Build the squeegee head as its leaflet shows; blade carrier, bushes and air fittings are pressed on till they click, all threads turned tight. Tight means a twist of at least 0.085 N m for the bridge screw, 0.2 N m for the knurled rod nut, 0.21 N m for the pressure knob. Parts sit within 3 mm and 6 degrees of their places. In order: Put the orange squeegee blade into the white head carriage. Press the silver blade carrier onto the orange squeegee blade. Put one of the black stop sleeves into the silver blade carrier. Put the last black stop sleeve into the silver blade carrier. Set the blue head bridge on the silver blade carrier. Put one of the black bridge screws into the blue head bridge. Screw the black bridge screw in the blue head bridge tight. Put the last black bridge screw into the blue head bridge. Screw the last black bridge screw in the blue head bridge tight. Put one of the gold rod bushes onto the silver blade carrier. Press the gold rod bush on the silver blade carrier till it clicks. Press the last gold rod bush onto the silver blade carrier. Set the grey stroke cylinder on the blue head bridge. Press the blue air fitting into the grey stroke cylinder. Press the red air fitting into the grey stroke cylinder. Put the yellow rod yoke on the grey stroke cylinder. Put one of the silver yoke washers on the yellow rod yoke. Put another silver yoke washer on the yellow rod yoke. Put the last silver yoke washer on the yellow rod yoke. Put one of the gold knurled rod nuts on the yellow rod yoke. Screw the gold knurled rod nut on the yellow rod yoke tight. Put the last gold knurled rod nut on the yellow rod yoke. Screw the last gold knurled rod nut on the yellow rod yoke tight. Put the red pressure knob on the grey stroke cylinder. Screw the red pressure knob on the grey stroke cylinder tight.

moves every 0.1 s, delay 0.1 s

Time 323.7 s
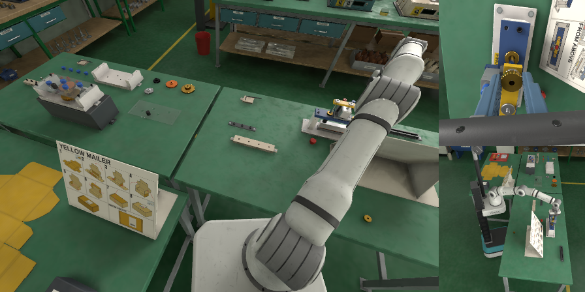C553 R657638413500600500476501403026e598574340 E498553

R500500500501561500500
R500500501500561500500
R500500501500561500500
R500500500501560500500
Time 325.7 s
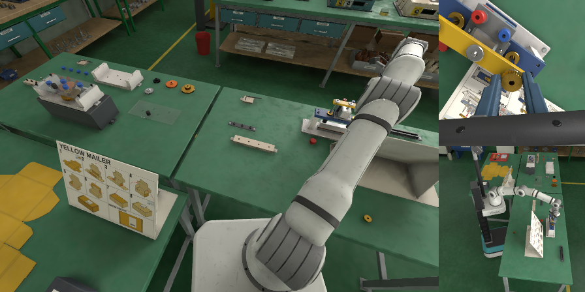C553 R657639412500600500597500526026e598574340 E498553

R499500501501560500500
R499500501500548500500
R500500501500526500500
hold
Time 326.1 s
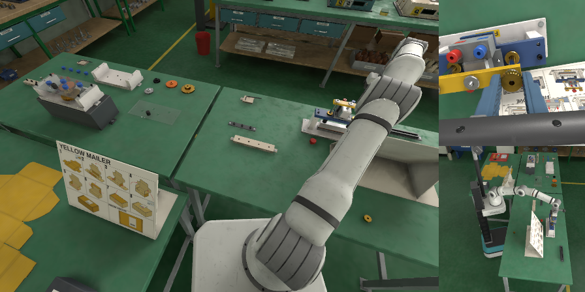C553 R657639412500600501590500455026e598574340 E498553

hold
hold
R500500501500494499510
R500500501500485499507
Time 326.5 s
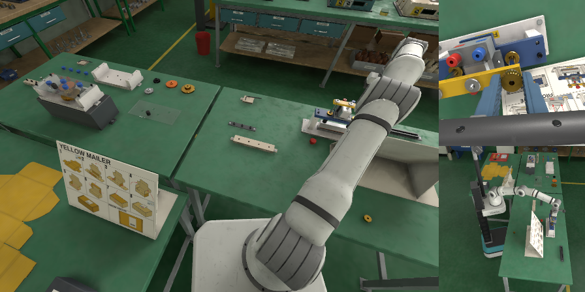C553 R657639413500600501589500454026e598574340 E498553

R500500501500466500500
R500500499500448500500
R500500499500438500500
R500499499500436499500
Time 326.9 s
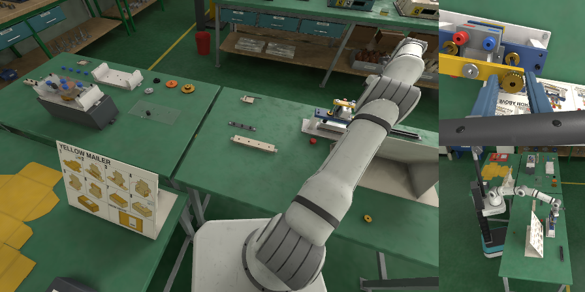C553 R656639413500600501600500505033e598574340 E498553

R500500500500436500500
R501500500499436500500
R501500500499436500500
R500500500500436500500
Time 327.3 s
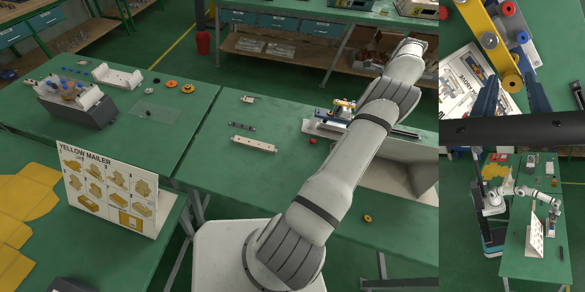C553 R657639413500600501559499581033e598574340 E498553

R499500500500436500500
R500499500500436500500
R500500500499436499500
R500500500499436499500
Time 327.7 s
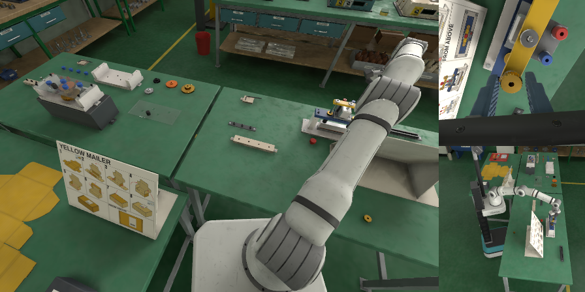C553 R657639413500600501475499597033e598574340 E498553

R500499500500436500500
R500499500500436500500
R500500500499436500500
R499500500499436499500
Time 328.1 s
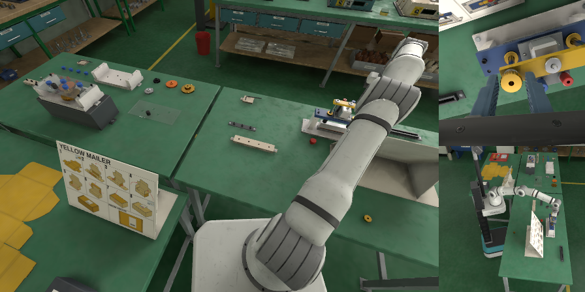C553 R657639413500600501409500541033e598574340 E498553

R500500500499436500500
R500500499500436500500
R500500499500436500500
R500499500500436500500
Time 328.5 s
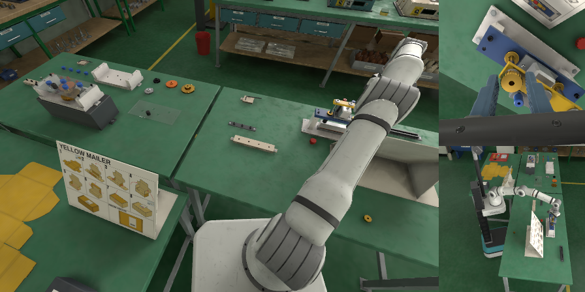C553 R657639413500600501410500455033e598575340 E498553

R500499500499436499500
R500501500499436499500
R499500500500436500500
R500499499500436500500
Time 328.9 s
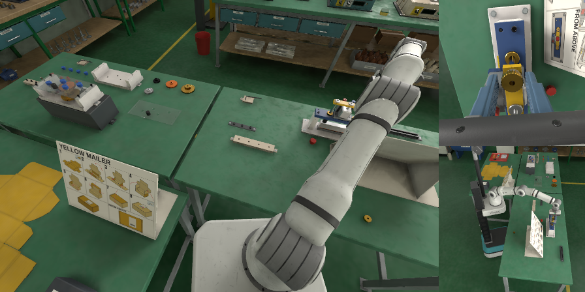C553 R657639413501600500478500402033e598574340 E498553

R501500499500436500500
R500500500500440500500
R499500500500461500500
R500500500500484500500
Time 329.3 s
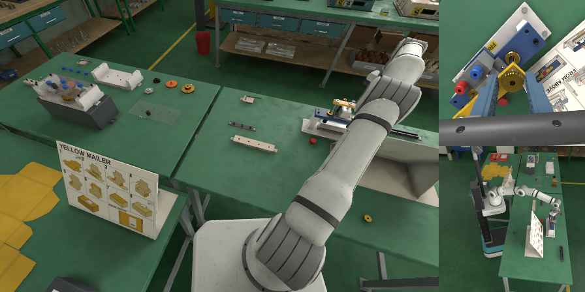C553 R657639413500600501558501419033e598574340 E498553

hold
hold
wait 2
R500499500500500500467
hold
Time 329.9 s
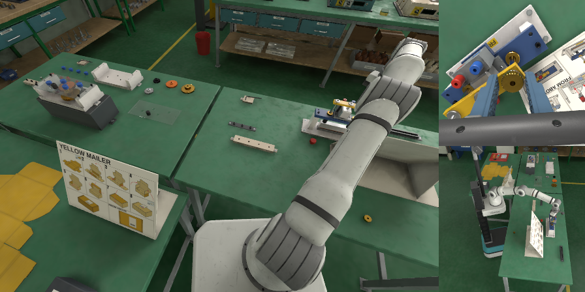C553 R657639413500600501563501422033e598574340 E498553

hold
hold
hold
hold
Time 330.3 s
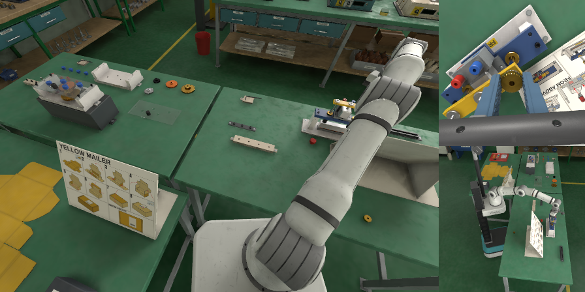C553 R657639413500600501563500422026e598574340 E498553

R499500500500512500500
R499500500500535500500
R499500500500553500500
R499500500500560500500
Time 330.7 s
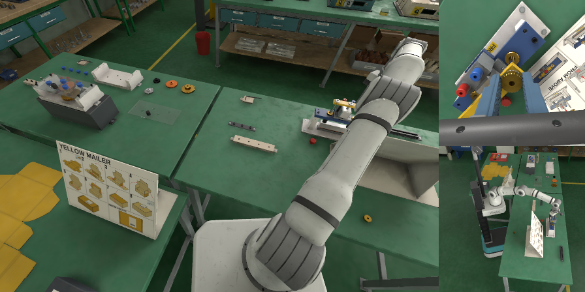C553 R657639413500600501537501407026e598574340 E498553

R500500500500560500500
R500500501501560500500
R500500501501561500500
R500500500501561500500
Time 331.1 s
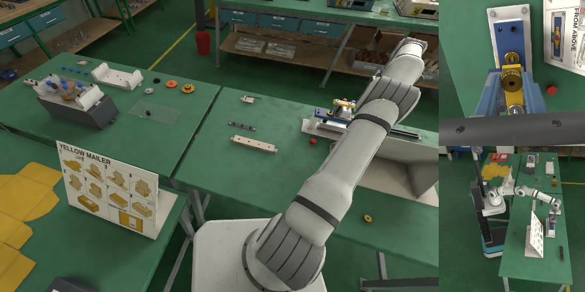C553 R657639413500600500456501410026e598574340 E498553

R500500500501561500500
R500500500501560500500
R500500501500560500500
R500500501500561500500
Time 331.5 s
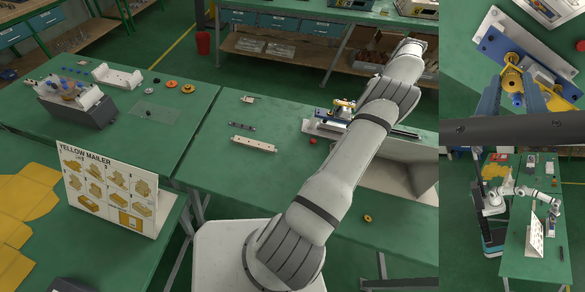C553 R657639413500600501404500473026e598574340 E498553

R500500500501561500500
R500500500501561500500
R500500500500560500500
R500500500500560500500
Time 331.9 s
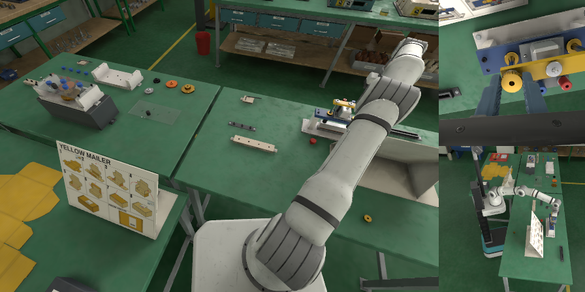C553 R657639413500600501416500554026e598574340 E498553

R500500500500561500500
R499500500501561500500
R500500500500561500500
R499500500500560500500
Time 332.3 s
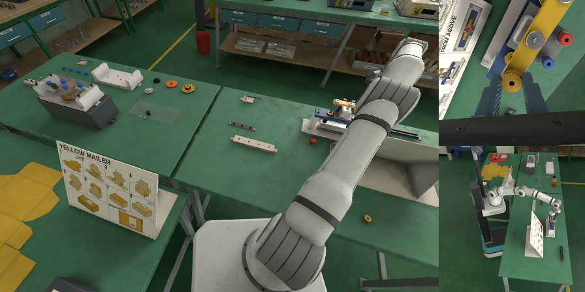C553 R657639413500600501484499599026e598575340 E498553

R499500500500560500500
R499500500501561500500
R499500500501561500500
R499500500500561500500
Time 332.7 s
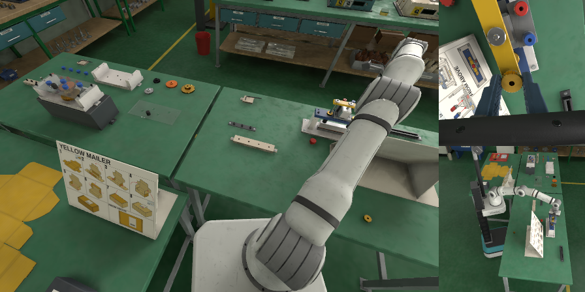C553 R657639412500600501563499578026e598574340 E498553

R499500501500560500500
R499500501500560500500
R499500501501561500500
R499500501501561500500
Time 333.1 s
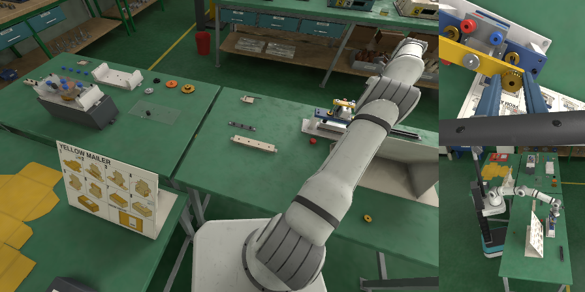C553 R657639413500600500600500506026e598575340 E498553

R499500501500548500500
R500500501500525500500
R500500500500508499500
hold
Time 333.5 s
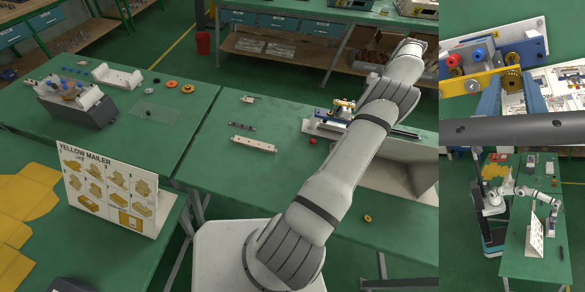C553 R657639413500600501589500453026e598574340 E498553

hold
R500500500500494500510
R500500500500485500508
R500500500500467499500
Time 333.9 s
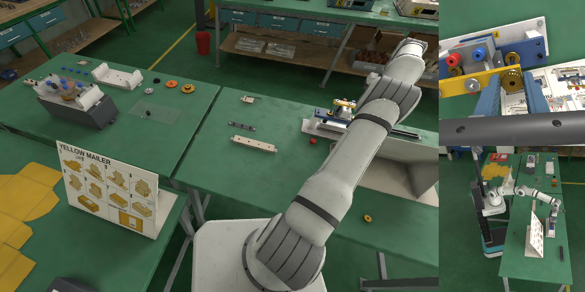C553 R657639413500600501590500457033e598574340 E498553

R500500500500450499500
R500499500499440500500
R500500500499439500500
R500500500500439500500
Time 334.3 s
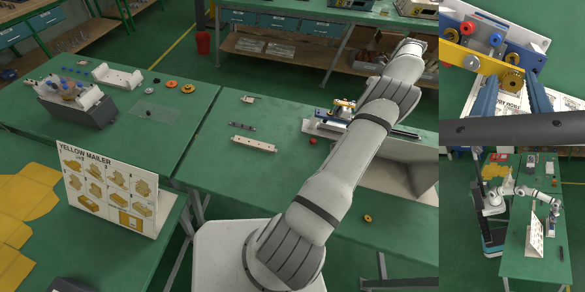C553 R657639413500600501597500524034e598574340 E498553

R500499500500438500500
R500499499500438500500
R501501500499438500500
R501500500500439499500
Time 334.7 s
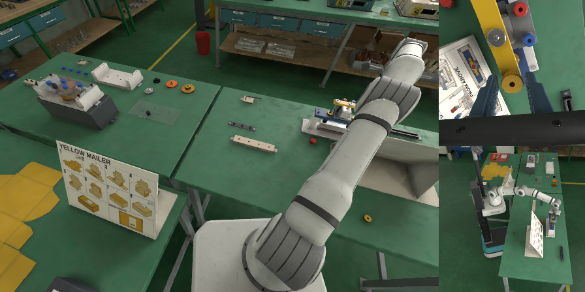C553 R657639413500600501545499589034e598574340 E498553

R500500500500439499500
R500499500500438500500
R499500500499438500500
R500500500499438500500
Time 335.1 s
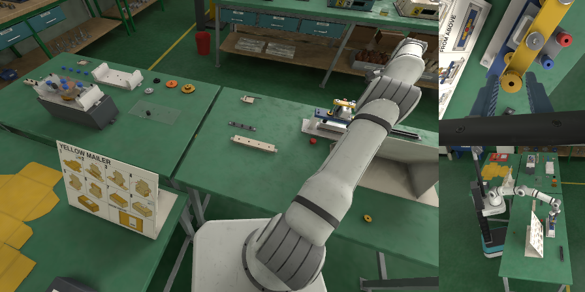C553 R657639413500600501462499593034e598574340 E498553

R500499500499439499500
R500499499499439500500
R500500500500438500500
R500500500500438500500
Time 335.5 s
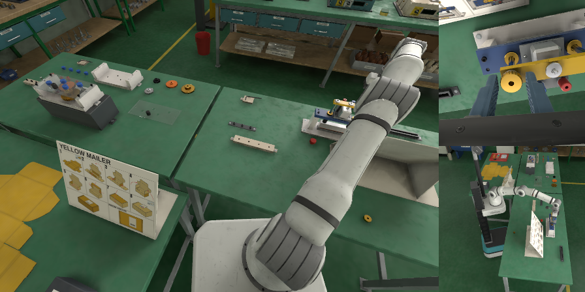C553 R657639413500600500406500533034e598575340 E498553

R500499500500438500500
R500499500499439499500
R500500500499439499500
R499500500500438500500
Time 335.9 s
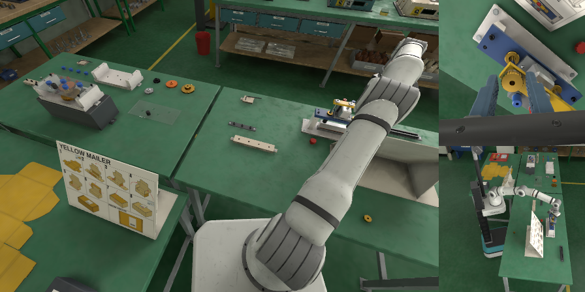C553 R657639413501600500413501450034e598575340 E498553

R499500500500438500500
R500500499500438500500
R500500500500443500500
R500499500500462500500
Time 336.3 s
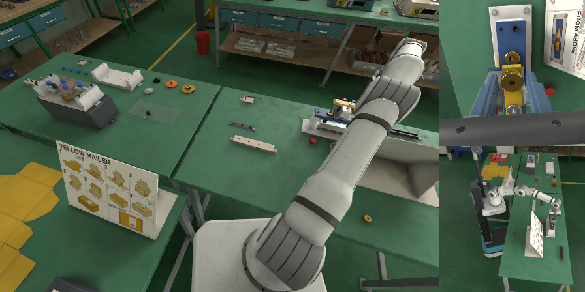C553 R657639413500600501481501402034e598574340 E498553

R500500500
hold
hold
R500500500500500500467
hold
